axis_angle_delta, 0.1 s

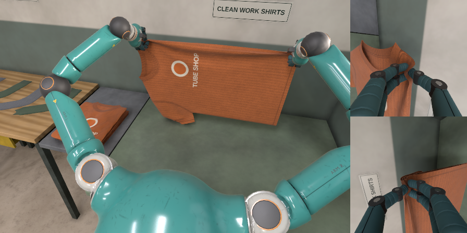R 676 -311 451, 88 -1 -48, -48 0 -88, 0, tips 0 -9 145, 12 6 146, -12 5 146. L 675 308 451, 88 1 -47, 47 1 88, 0, tips 0 7 145, 12 -8 146, -12 -7 145. Base. Camera -258 -102 787, 77 22 -60, 28 -96 0

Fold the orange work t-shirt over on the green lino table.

right position: -2.0 -0.1 -1.7; rotation: 0.00 1.00 0.00 2.5; thumb: 0.0 3.0 -2.0; index: 0.0 -2.2 -1.3; middle: 0.0 -2.4 -1.4
left position: -2.0 0.0 -1.7; rotation: -0.06 1.00 -0.03 2.5; thumb: 0.0 -3.1 -2.1; index: 0.0 2.5 -1.3; middle: 0.0 2.3 -1.3
